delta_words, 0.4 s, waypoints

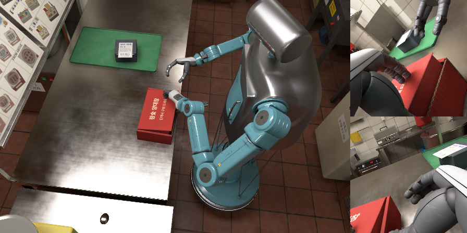R 46 1137 972, -48 47 -74, -84 0 55, 60, tips 15 9 124, 21 84 125, 4 84 125. L 41 1160 823, -17 96 23, 58 29 -76, 78, tips 14 -1 124, 21 -94 125, 4 -94 125. Base. Camera 2115, 4 84 54, 100 -4 0

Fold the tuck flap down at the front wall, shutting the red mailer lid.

R right 0 close 1t500500500i500500500m500499500 L right 4 down 24 near 1 tipnear 2 tipright 1 close 1t500501500i500506501m500500500 B500500500
